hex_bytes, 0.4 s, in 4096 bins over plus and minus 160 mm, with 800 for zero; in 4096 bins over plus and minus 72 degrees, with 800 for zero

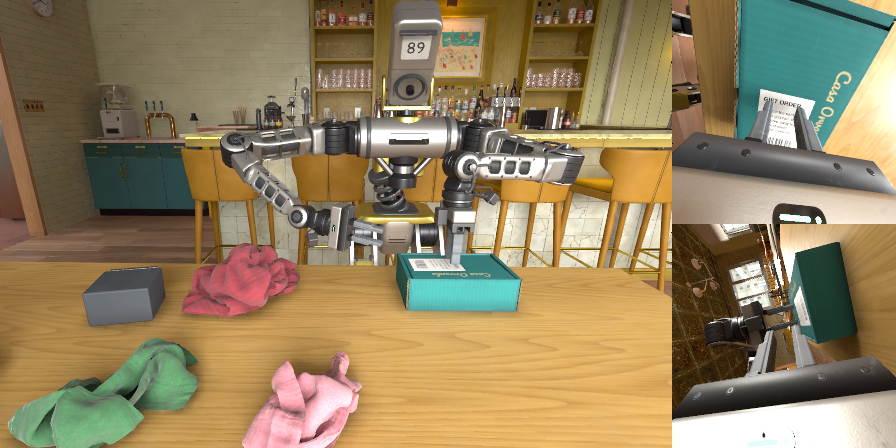R 100 273 821, 90 12 -42, -11 99 5, 23. L 269 307 779, 0 100 -1, -2 -1 -100, 30. Base. Camera 402, 0 28 96, 100 0 0

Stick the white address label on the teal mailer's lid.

800800800800800800CA669880387D800800800B97800800800
